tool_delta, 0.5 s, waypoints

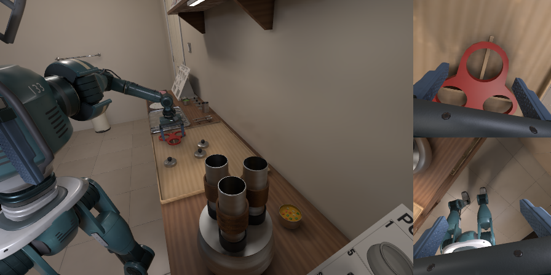R -221 120 108, 0 100 0, -31 0 -95, 110. L -224 499 948, 0 100 0, -95 0 -30, 97. Base. Camera 1364, -4 48 88, 100 8 0

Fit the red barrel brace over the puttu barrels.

R500500500 L500501516500500500500 B500500500
